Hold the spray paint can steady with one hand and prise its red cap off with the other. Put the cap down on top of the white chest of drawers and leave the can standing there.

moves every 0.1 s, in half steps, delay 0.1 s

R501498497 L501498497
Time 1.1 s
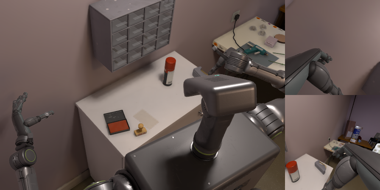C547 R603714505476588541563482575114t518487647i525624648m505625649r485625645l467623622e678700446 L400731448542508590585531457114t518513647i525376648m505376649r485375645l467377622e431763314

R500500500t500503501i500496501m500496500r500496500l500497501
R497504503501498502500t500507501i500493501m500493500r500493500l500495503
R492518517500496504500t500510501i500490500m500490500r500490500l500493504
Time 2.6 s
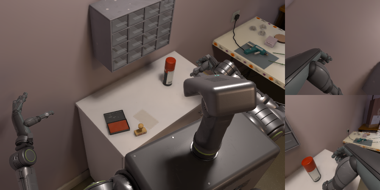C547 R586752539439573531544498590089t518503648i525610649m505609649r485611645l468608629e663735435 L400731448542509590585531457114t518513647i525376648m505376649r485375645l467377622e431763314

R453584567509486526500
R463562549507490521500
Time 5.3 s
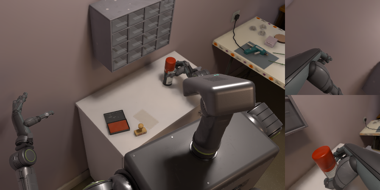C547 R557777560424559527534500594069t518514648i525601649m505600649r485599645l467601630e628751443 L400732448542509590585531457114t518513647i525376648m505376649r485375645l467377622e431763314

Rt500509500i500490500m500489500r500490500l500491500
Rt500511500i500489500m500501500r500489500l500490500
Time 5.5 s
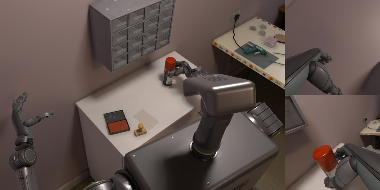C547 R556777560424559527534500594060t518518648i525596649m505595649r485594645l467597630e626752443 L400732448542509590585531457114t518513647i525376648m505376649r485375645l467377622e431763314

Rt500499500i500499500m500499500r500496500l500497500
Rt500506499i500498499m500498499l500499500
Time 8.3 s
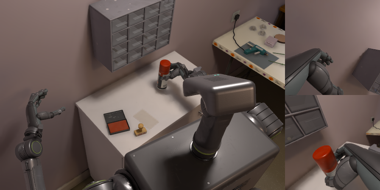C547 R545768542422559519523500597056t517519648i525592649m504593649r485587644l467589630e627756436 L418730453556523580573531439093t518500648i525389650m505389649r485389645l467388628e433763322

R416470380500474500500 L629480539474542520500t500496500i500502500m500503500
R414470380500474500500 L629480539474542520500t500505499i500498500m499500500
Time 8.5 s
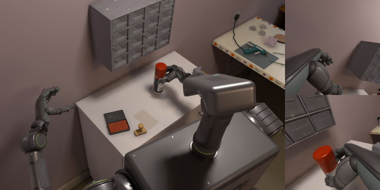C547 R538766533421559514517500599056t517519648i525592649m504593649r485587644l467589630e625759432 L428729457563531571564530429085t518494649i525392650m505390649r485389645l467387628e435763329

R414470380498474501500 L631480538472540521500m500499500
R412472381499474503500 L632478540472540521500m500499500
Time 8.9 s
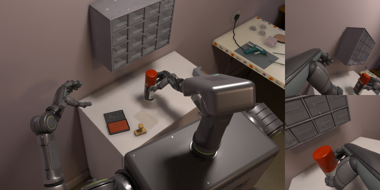C547 R524762513420559503504500600056t517519648i525592649m504593649r485587644l467589630e617766424 L450727463572548550544524413091t518498648i525390650m505390649r485389645l467387628e441761348

R412470381500476500500 L631480545471542519500
R415470382500474500500 L630478547474540520500
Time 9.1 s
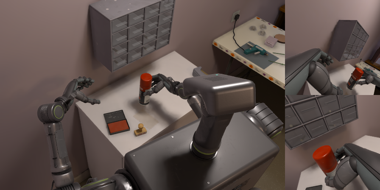C547 R517761504419559498498500600056t517519648i525592649m504593649r485587644l467589630e610769419 L461726466575555537533519407091t518499648i525390650m505390649r485389645l467387628e446758359

R417472386500476500500 L628478548474538520500
R426474397500478500500 L617480547477534517500
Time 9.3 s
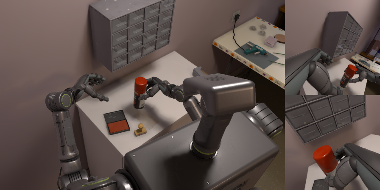C547 R510759495420559493492500600056t517519648i525592649m504593649r485587644l467589630e602771413 L471725469575561524521513403091t518499648i525390650m505390649r485389645l467387628e451754370

R437476412498482501500 L599484541480530515500
R455482437498486501500 L570488530485522511500
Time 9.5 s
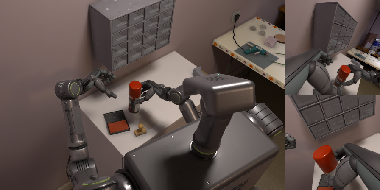C547 R504757486420559489486500599056t517519648i525592649m504593649r485587644l467589630e594773408 L481724473574566512510507401091t518499648i525390650m505390649r485389645l467387628e458749380

R471488458 L543490518
R485492476501494502500 L521494508495506504500
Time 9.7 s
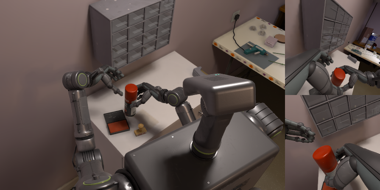C547 R499755480421559485482500598056t517519648i525592649m504593649r485587644l467589630e588773404 L488723476572569503503502400091t518499648i525390650m505390649r485389645l467387628e462745387

hold
hold
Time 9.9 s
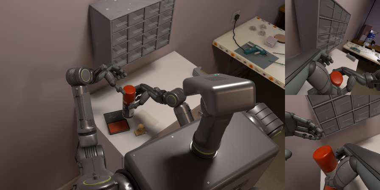C547 R498755478421559484480500598056t517519648i525592649m504593649r485587644l467589630e586773402 L490723477571570500500500400091t518499648i525390650m505390649r485389645l467387628e464743389

hold
hold
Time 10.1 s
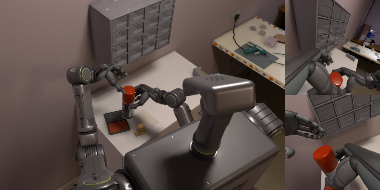C547 R497755477421559483479500598056t517519648i525592649m504593649r485587644l467589630e586773402 L491723477571571500500500400091t518499648i525390650m505390649r485389645l467387628e464743390

hold
Rt503520497r500499500
L500496496
R498496496 L499496494
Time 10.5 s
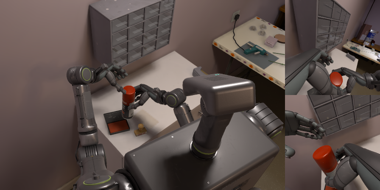C547 R497755477421559483479500598056t517519648i525593649m504593650r485588644l467589630e586773402 L491723477571571500500500400091t518499648i525390650m505390649r485389645l467387628e464743389

hold
hold
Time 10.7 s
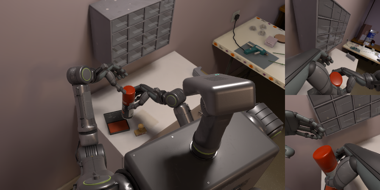C547 R497755477421559483479500598056t518520648i525593649m504593650r485588645l467589630e586773402 L491723477571571500500500400091t518499648i525390650m505390649r485389645l467387628e464743389

hold
hold
Rt504528494i499485498m501491498r500497500 L503504497t500496500i500502500m500504500r500504500l501503501
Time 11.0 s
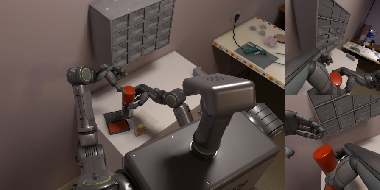C547 R497755477421559483479500598056t518520648i525593649m504593650r485588645l467589630e586773402 L490723477571571500500500400091t518499648i525390650m505390649r485389645l467387628e464743389

Rt504531493i499484497m501490497 L507512497t500495500i500505500m500505500r500505500l501504502
Rt504532492i499482497m501488497l500499500 L516532497t500495500i500508500m500505500r500505500
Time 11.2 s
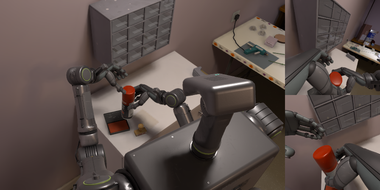C547 R497755477421559483479500598055t518520648i524593649m505593650r485587645l467589630e586773402 L491723477571571500500500400088t518497648i525391650m505392649r485391645l467389628e464743389

Rt503532492i500482497r501496499 L524550496t500495500i500503500m500505500r500505500l500503501
L529558496t500496500i500503500m500504500r500504500l500504501
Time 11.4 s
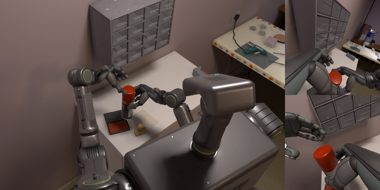C547 R497755477421559483479500598055t518520648i524593649m505593649r485587645l467589630e586773402 L492726477571571500500500400081t518494648i525396650m505395649r485394645l468393629e466744389

L527554497t500496500i500501500m500501500r500505500l499505500
L521540497t500486500i500507500m500503500r500505500l499503500
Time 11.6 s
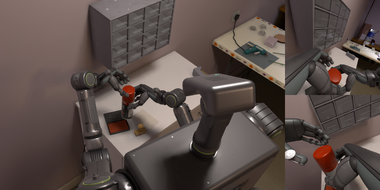C547 R497755477421559483479500598055t518520648i525593649m505593649r485587645l467588630e586773402 L494731477571571500500500400076t518491648i525397650m505397649r485397645l468397631e469746387

L512526497t500498500i500501500m500503500r500502500l499498499
Lt500498500i500503500m500506500r500504500l500500499
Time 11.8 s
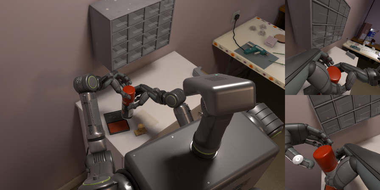C547 R497755477421559483479500598055t518520648i525593649m505593649r485587645l467588630e586773402 L496734477571571500500500400067t518484648i525400650m505398649r485400645l467399630e473748385

Lt500498500i500504500m500508500r500506500l500504500
Lt500493500i500508500m500510500r500510500l500509500
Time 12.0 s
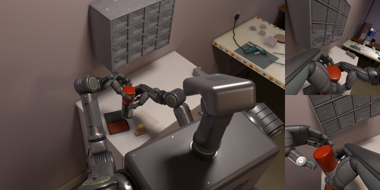C547 R497755477421559483479500598055t518520648i525593649m505593649r485587645l467588630e586773402 L496735477571571500500500400065t518485648i525402650m505403649r485403645l467400630e474749385

Lt500496500i500504500m500505500r500505500l500504500
Lt500497500i500505500m500499500r500505500l500504500
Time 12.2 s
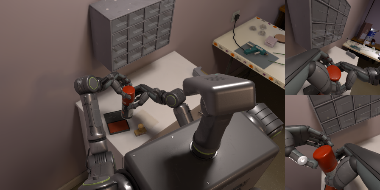C547 R497755477421559483479500598055t518520648i525592649m505593649r485587645l467588630e586773402 L496735477571571500500500400058t518482648i525406650m505406649r485408645l467404630e474749385

Lt500495499m500502499r500503500l500505500
Lt501483498i500509499m500506499
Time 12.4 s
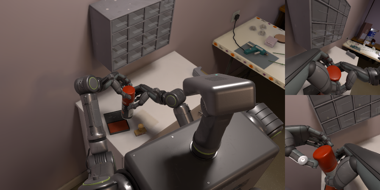C547 R497755477421559483479500598055t518520648i525592649m505593649r485587645l467588630e586773402 L496735477571571500500500400058t518482648i525406650m505405649r485410645l467405630e474749385

Lt502473494i500515497m500510498
Lt502471494i500517497m500511498
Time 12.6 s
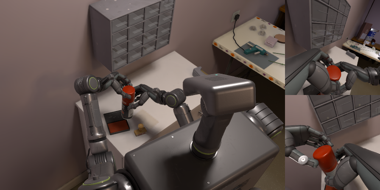C547 R497755477421559483479500598055t518520648i525593649m505593649r485587645l467588630e586773402 L496735477571571500500500400056t518480648i525407650m505406649r485412645l467409630e474749385

Lt502470493i499518497m500512498r500501500l500501500
L501496497i499519497m501513498r500503500l500502500
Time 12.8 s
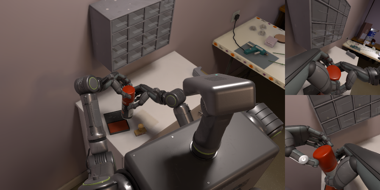C547 R497755477421559483479500598055t519520648i525593649m505593649r485587644l467588630e586773402 L496735477571571500500500400054t519479648i525407649m504406649r485412645l467410630e474749385

L501492497
L500486496r500504499
L500480496
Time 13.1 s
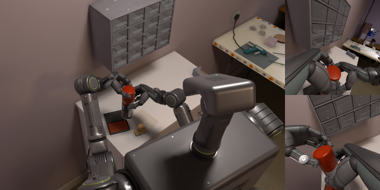C547 R497755477421559483479500598055t519520648i525592649m505593649r485587644l467588630e586773402 L496735477571571500500500400054t518479648i525408649m505407650r485413645l467411630e474749385

L500472496
Rt501532492r500498500 L501464497
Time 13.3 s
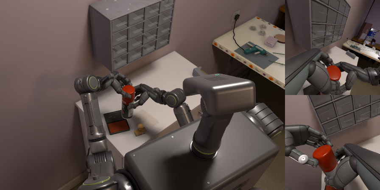C547 R497754477421558483479499598055t519520648i525592649m505593649r485586644l467588630e586773402 L496734477571571500500500400054t518479648i525408649m505406650r485413645l467411630e474749385

L500456496
L500454496
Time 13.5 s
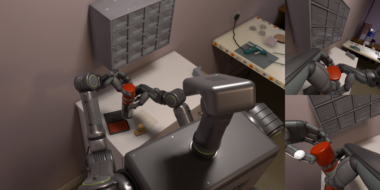C547 R497755477421559483479500598055t518520648i525592649m505593649r485587645l467588630e586773402 L496731477571571500500500400054t519479648i525408649m505407650r485414644l467411630e473748386

L500456496
L498464496
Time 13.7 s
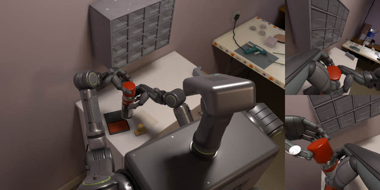C547 R497755477421559483479500598055t518520648i525592649m505593649r485587645l467588630e586773402 L496728477571571500500500400054t519479648i525408649m505407650r485414644l467411630e472746388

hold
hold
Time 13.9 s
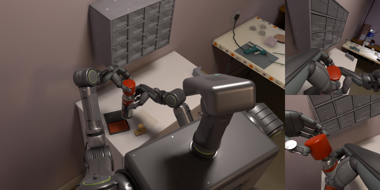C547 R497755477421559483479500598055t518520648i525592649m505593649r485587645l467588630e586773402 L496725477571571500500500400054t519479648i525408649m505407650r485414644l467411630e471745389

L501494497
L501496497
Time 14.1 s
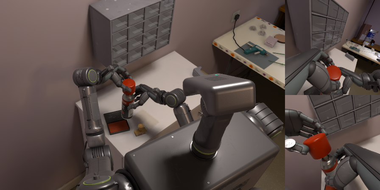C547 R497755477421559483479500598055t518520648i525592649m505593649r485587645l467588630e586773402 L496724477571571500500500400054t519479648i525408649m505407650r485414644l467411630e471744389

hold
hold
R505496502t502529494i500484498m500489498 Lt501473494i500516497m500511497
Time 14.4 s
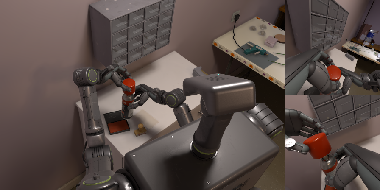C547 R497755477421559483479500598055t518520648i525592649m505593649r485587645l467588630e586773402 L496724477571571500500500400054t519479648i525408649m505407650r485414644l467411630e471744389

R511498510500502500500t502526495i500485498m500490498 L499498498t500475495i500515498
R525504531500508500500t502525495i500486498m500491498 L495500504t500477496i500514498m500510498r500501500
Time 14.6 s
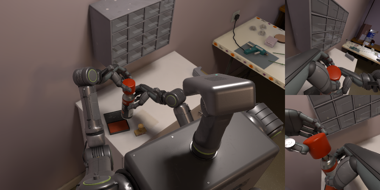C547 R497755477421559483479500598055t518520648i525593649m505593650r485587645l467588630e586773402 L496724477571571500500500400054t519479648i525408649m505407650r485414644l467411630e471744389

R541512552500512500500t502523496r500498500 L492504508t500478496i499513498m500509498
R558518577500516500500i500487498 L489516509502498499500t500479496
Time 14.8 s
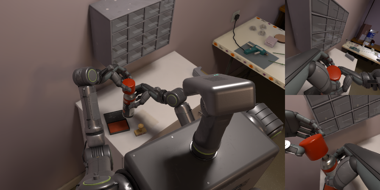C547 R499756480420559485481500598055t518520648i525593649m505593650r485587645l467588630e588773404 L496724477571571500500500400055t518480648i525408650m505407649r485414644l467411630e470744390

R571522596500520500500t502522496i500488498 L486532508502496499500i499512498
R578520608500522500500m500492498 L484558503500494500500t500480496
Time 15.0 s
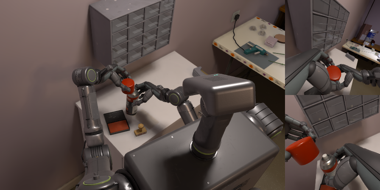C547 R504758487420559488485500599055t518520648i525592649m505593650r485587645l467588630e594773407 L495726478571571500500500400055t518480648i525408649m504407649r485414644l467411630e470744390

R582520612502524499500t502522496 L484580498500492500500
R583518614502524499500 L481598495500490500500
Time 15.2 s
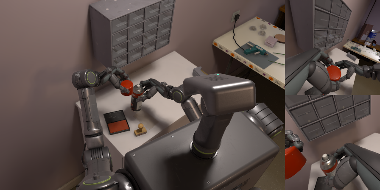C547 R510760496419559493491500600055t518520648i525592649m504593650r485587645l467588630e601771413 L494731479571571501502500400055t518480648i525408649m504407649r485414644l467411630e470745388

R585518613502524499500t502521496m501492498 L481610497500488500500i500511498m501508498
R585516613500524500500 L480614504500488500500
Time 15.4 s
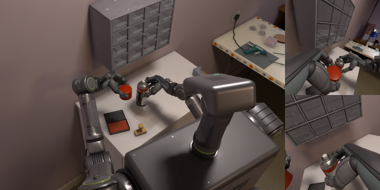C547 R517762506419559498498500600055t518520648i525592649m504593650r485587645l467588630e609769418 L492739479571571503505500400055t518480648i525408649m504407649r485414644l467411630e471749384

R585516613500524500500 L480616513500486500500
R583516614502524499500i499489498 L482612528501486502500t500481497
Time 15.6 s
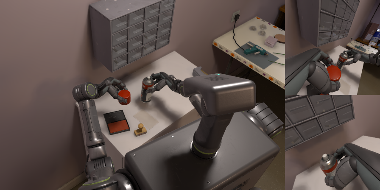C547 R524764515419559503504501600055t518520648i525592649m505593650r485587645l467588630e615766423 L491748480571570505508500400055t518480648i525408649m505407649r485414644l467411630e473752380

R583516614502524499500 L484604542501486502500
R583514614502526499500 L487594560503484501500
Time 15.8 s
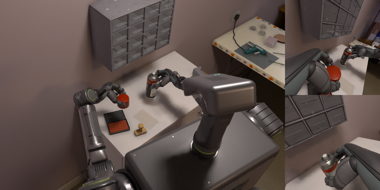C547 R531765525419559508510500600055t518520648i525592649m505593650r485587645l467588630e620763428 L489758483571570508512500401055t518480648i525408649m505407649r485414644l467411630e474755378

R585514613502526499500 L493584573500484500500
R584514611501526497500 L499572586501482502500
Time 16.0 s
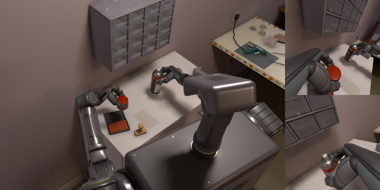C547 R537767535420559513517500599055t518520648i524592649m505593650r485587645l467588630e624760432 L488765488570570511516500401055t518480648i525408649m505407649r485414644l467411630e475755378

R583516610500524496500 L502564593501482502500
R574516598499522494500 L506562593501480502500
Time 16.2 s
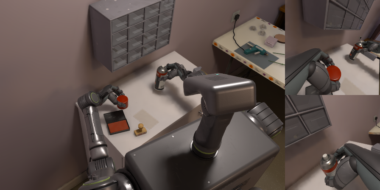C547 R544769544422559518523500597055t518520648i524592649m505593650r485587645l467588630e626756436 L488772496570570514520499402055t518480648i525408649m505407649r485414644l467411630e474753380

R563520584499520494500 L507560591503480501500
R544526559 L508562577503480501500
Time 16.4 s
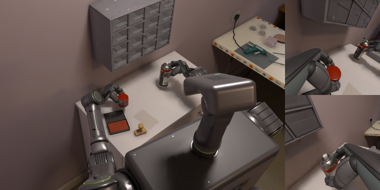C547 R551771553424560523529500596055t518520648i524592649m505593650r485587645l467588630e627753440 L489777504569570517524499403055t518480648i525408649m505407649r485414644l467411630e474749384

R527530536500510496500 L507560560503482501500
R514528516 L504556538501486502500
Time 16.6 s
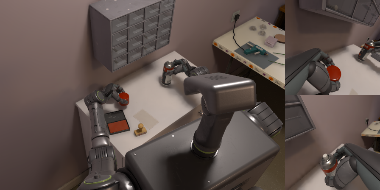C547 R555774559425561525533500595055t518520648i524592649m505593650r485587645l467588630e627751444 L490784512568570521530500405055t518480648i525408649m505407649r485414644l467411630e474744390

R504520505 L501548522501490502500
R501512497 L500534509
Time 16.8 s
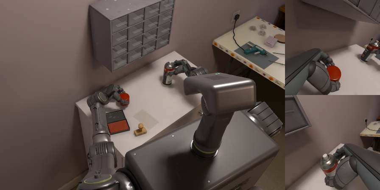C547 R556776560426562526533500594055t518520648i524592649m505593650r485587645l467588630e626751444 L490788514567570523532500405055t518480648i525408649m505407649r485414644l467411630e474743392

L501522502
R500500496 L501512497t501480497m500508498
